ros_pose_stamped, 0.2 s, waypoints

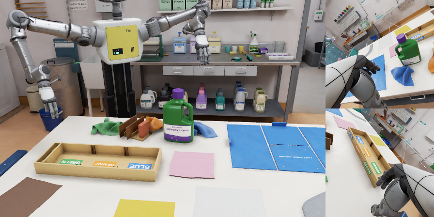R 428 -522 168, 0 0 -100, 100 0 0, 50, tips 13 18 134, 25 84 135, 6 84 135, -11 43 71. L 541 333 366, 0 1 -100, -97 26 0, 104, tips 9 10 133, 25 -112 135, 7 -113 135, -11 -113 131. Base. Camera 1879 -559 746, -83 39 -40, 44 90 -4
right_pose: {position: {x: 0.4278, y: -0.5219, z: 0.1680}, orientation: {x: -0.707, y: -0.707, z: -0.001, w: 0.002}}
right_gripper: {position: 0.0497}
right_thumb: {thumb_x: 0.0132, thumb_y: 0.0178, thumb_z: 0.1342}
right_index: {index_x: 0.0255, index_y: 0.0837, index_z: 0.1355}
right_middle: {middle_x: 0.0064, middle_y: 0.0836, middle_z: 0.1353}
right_ring: {ring_x: -0.0112, ring_y: 0.0432, ring_z: 0.0707}
left_pose: {position: {x: 0.5415, y: 0.3333, z: 0.3656}, orientation: {x: -0.610, y: 0.793, z: 0.001, w: 0.002}}
left_gripper: {position: 0.1037}
left_thumb: {thumb_x: 0.0088, thumb_y: 0.0099, thumb_z: 0.1331}
left_index: {index_x: 0.0249, index_y: -0.1125, index_z: 0.1348}
left_middle: {middle_x: 0.0065, middle_y: -0.1126, middle_z: 0.1353}
left_ring: {ring_x: -0.0113, ring_y: -0.1132, ring_z: 0.1313}
base: {forward: 0.0000, left: 0.0000, turn_left: 0.000}

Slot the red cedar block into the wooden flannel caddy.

right_pose: {position: {x: 0.4285, y: -0.5210, z: 0.1682}, orientation: {x: -0.707, y: -0.707, z: 0.000, w: 0.002}}
right_gripper: {position: 0.0501}
right_thumb: {thumb_x: 0.0134, thumb_y: 0.0180, thumb_z: 0.1342}
right_index: {index_x: 0.0257, index_y: 0.0842, index_z: 0.1356}
right_middle: {middle_x: 0.0064, middle_y: 0.0838, middle_z: 0.1354}
right_ring: {ring_x: -0.0112, ring_y: 0.0432, ring_z: 0.0705}
left_pose: {position: {x: 0.5422, y: 0.3344, z: 0.3649}, orientation: {x: -0.609, y: 0.793, z: 0.001, w: 0.001}}
left_middle: {middle_x: 0.0065, middle_y: -0.1125, middle_z: 0.1353}
base: {forward: -0.0073, left: -0.0154, turn_left: 0.015}
